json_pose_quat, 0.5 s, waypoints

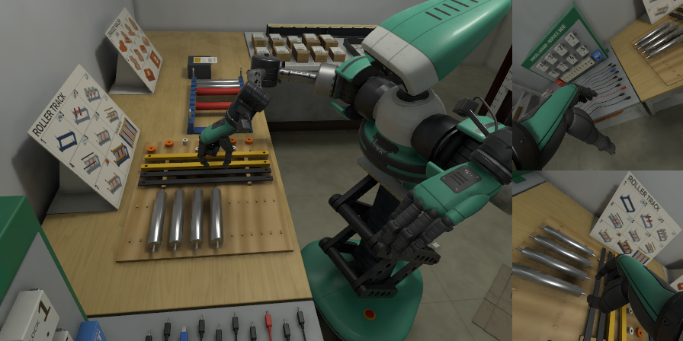R 579 -156 136, -2 3 -100, 88 -48 -4, 21, tips 15 22 124, 15 73 126, 6 43 74, -10 40 66, -21 39 59. L 419 344 302, 0 1 -100, -99 16 0, 96, tips 15 12 123, 21 -106 124, 4 -106 125, -13 -107 122, -28 -104 102. Base. Camera 827 560 710, -36 -70 -62, -90 43 4
{"right": {"position": [0.579, -0.156, 0.136], "rotation": [0.020, -0.859, -0.511, 0.002], "gripper": 0.021, "thumb": [0.015, 0.022, 0.124], "index": [0.015, 0.073, 0.126], "middle": [0.006, 0.043, 0.074], "ring": [-0.010, 0.040, 0.066], "little": [-0.021, 0.039, 0.059]}, "left": {"position": [0.419, 0.344, 0.302], "rotation": [0.001, -0.646, 0.763, 0.003], "gripper": 0.096, "thumb": [0.015, 0.012, 0.123], "index": [0.021, -0.106, 0.124], "middle": [0.004, -0.106, 0.125], "ring": [-0.013, -0.107, 0.122], "little": [-0.028, -0.104, 0.102]}, "base": [0.000, 0.000, 0.000]}

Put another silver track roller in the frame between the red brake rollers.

{"right": {"position": [0.609, -0.078, 0.095], "rotation": [0.007, -0.816, -0.579, -0.002], "gripper": 0.022, "index": [0.015, 0.072, 0.126], "middle": [0.006, 0.044, 0.074]}, "left": {"position": [0.419, 0.344, 0.301], "rotation": [0.001, -0.646, 0.763, 0.002]}, "base": [0.000, 0.000, -0.001]}
